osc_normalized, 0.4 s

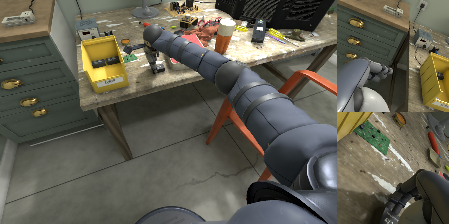R 761 -199 23, 0 -16 -99, 100 -1 0, 30, tips 16 7 124, 21 52 123, 4 51 122, -12 90 122, -28 92 108. L 544 283 227, 31 -77 -57, -91 -42 8, 96, tips 15 12 123, 21 -106 124, 4 -106 125, -13 -107 122, -28 -104 102. Camera 121 -28 487, 58 -23 -78, -36 -93 0

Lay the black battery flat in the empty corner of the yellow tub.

[0.000, 0.007, 0.189, 0.000, 0.000, 0.000, 0.71, -0.005, 0.077, -0.008, 0.000, -0.035, -0.016, 0.003, -0.022, -0.016, 0.000, 0.000, 0.000, 0.000, 0.000, 0.000, 0.000, 0.000, 0.000, 0.000, 0.000, 0.000, -1.00, 0.000, 0.000, 0.000, 0.000, 0.000, 0.000, 0.000, 0.000, 0.000, 0.000, 0.000, 0.000, 0.000, 0.000, 0.000]
